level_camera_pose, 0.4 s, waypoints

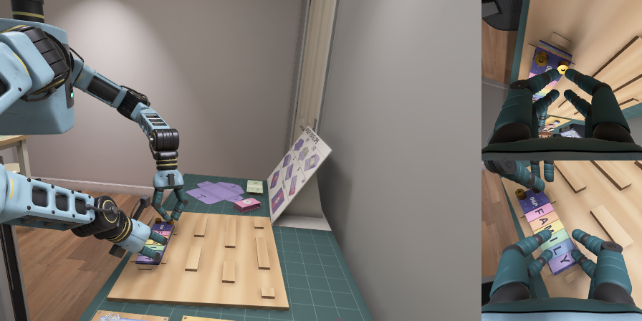R -193 435 655, 30 69 66, 89 5 -46, 29, tips 19 -22 131, 19 23 131, -19 24 131, -19 -23 131. L -176 415 781, 14 95 -27, 89 0 45, 7, tips 19 12 131, 19 -11 131, -19 -11 131, -19 11 131. Base. Camera 481, 2 29 96, 100 -7 0
R452609414530569566589505454029t500500500i500500500m500500500r500500500 L456604445514595473589500545007t500500500i500500500m500500500r500500500 B500500500

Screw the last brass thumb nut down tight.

R452610414530569566589505454029m500501501r500502500 L457606445516595474584500554007
